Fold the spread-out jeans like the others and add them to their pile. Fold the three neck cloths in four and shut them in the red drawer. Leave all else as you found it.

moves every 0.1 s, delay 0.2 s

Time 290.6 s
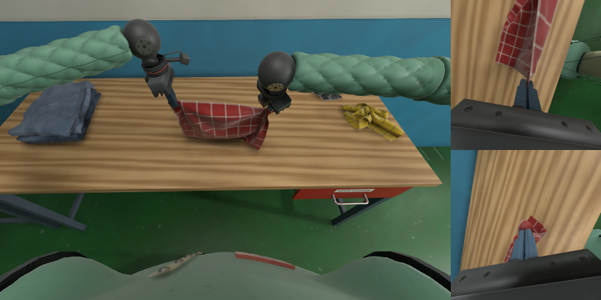C555 R540616374519589541550527418002e653564329 L456614373517598501501500400002e334569317 E500554

R501519470498500501500e502513495 L501519470
R501519470e501515495 L500520469
R501518471499500501500e502515494 L500518470
R501516474499500501500e501512495 L501515474
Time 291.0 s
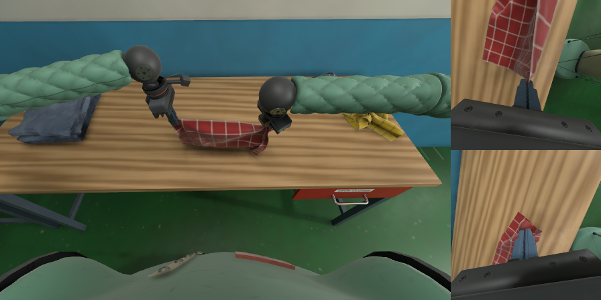C555 R540626362518590539550526417002e655569327 L456623361517598501501500400002e331572312 E500554

R500510482 L501509482
R501505490499500500500 L501505490
R501501496 L500501497
hold
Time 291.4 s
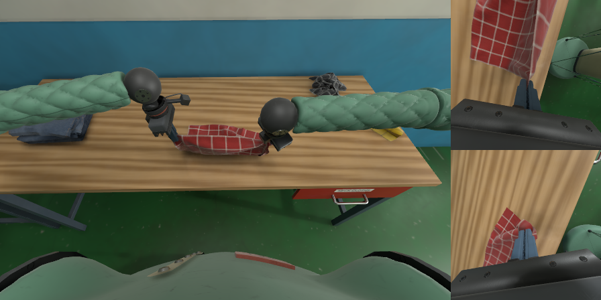C555 R540633352516591538550525417002e656574325 L456630351517598500501500400002e328575308 E500554

hold
hold
hold
hold
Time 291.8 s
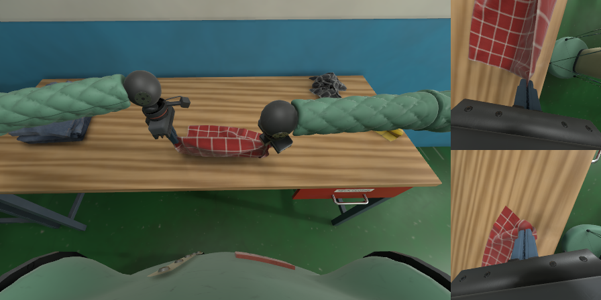C555 R540633351517591537550525417002e656575324 L456631350517598500501500400002e328576307 E500554

hold
R500490505500499500500 L501490505
R500480513500498500500 L501480512
R501471520501496500500 L501471520
R501464526501495500500e502477503 L500464527
